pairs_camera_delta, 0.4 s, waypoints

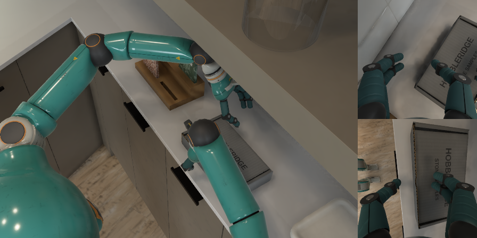R 69 110 1146, 6 32 95, 82 -55 14, 65, tips 0 -43 145, 12 41 147, -12 38 147. L 184 -18 1214, 51 68 52, -47 73 -49, 57, tips 0 38 146, 12 -36 147, -12 -37 147. Base. Camera 1002, 0 -66 -75

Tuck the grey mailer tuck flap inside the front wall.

R: position x=-5 y=+7 z=-76 rotation rx=+0.0 ry=-0.1 rz=+0.1 grip=+13 thumb thumb_x=+0 thumb_y=-5 thumb_z=+0 index index_x=+0 index_y=+6 index_z=+0 middle middle_x=+0 middle_y=+10 middle_z=+0 | L: position x=-74 y=-32 z=-33 rotation rx=+0.0 ry=-0.1 rz=+0.0 grip=+22 thumb thumb_x=+0 thumb_y=+11 thumb_z=+0 index index_x=+0 index_y=-11 index_z=+0 middle middle_x=+0 middle_y=-11 middle_z=+0
